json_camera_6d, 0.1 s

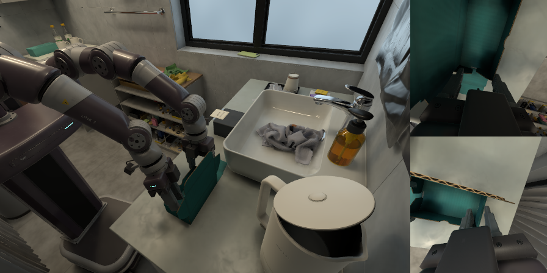R -82 184 547, 34 83 44, -10 50 -86, 27. L -11 106 665, 11 83 55, -87 -19 45, 67. Base. Camera 559, -7 -76 -64
{"right": {"position": [-0.082, 0.184, 0.547], "rotation": [0.935, -0.249, -0.253, -0.101, 0.498, -0.861], "gripper": 0.027}, "left": {"position": [-0.011, 0.106, 0.665], "rotation": [-0.477, 0.530, -0.701, -0.872, -0.186, 0.453], "gripper": 0.067}, "base": [0.000, 0.000, 0.000]}

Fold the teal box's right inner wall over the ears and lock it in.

{"right": {"position": [-0.089, 0.190, 0.545], "rotation": [0.828, 0.025, -0.561, -0.472, 0.573, -0.670], "gripper": 0.024}, "left": {"position": [-0.013, 0.111, 0.671], "rotation": [-0.474, 0.531, -0.702, -0.876, -0.203, 0.438], "gripper": 0.067}, "base": [0.000, 0.000, 0.000]}
